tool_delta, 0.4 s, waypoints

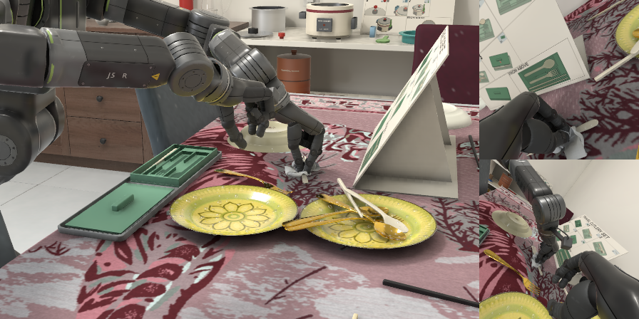R 12 310 1048, 22 94 26, 60 -34 72, 25, tips 15 27 124, 24 67 125, 6 67 125, -10 40 66, -22 39 60. L 129 430 1230, 0 100 0, -99 0 -13, 0, tips 16 -39 126, 23 -50 126, 4 -45 125, -10 -43 56, -22 -42 51. Base. Camera 1197, 0 32 95, 100 1 0

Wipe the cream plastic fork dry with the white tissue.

R500500500500500500501t500501500i500500500m500500500r500500500l500500500 L531501502500500500500t501478491i497511496m501507496r500500500l501501500 B500500500
